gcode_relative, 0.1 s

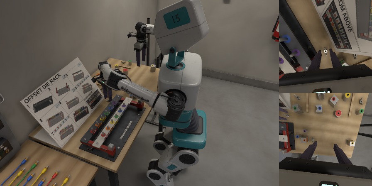R 334 -335 192, 1 1 -100, -23 -97 -1, 74. L 511 -72 33, 0 0 -100, 88 -48 0, 36. Base. Camera 28 982 1004, 18 -75 -63, -97 -23 -1

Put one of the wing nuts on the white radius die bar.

T2 G91 G1 X0.0 Y0.1 Z-4.8
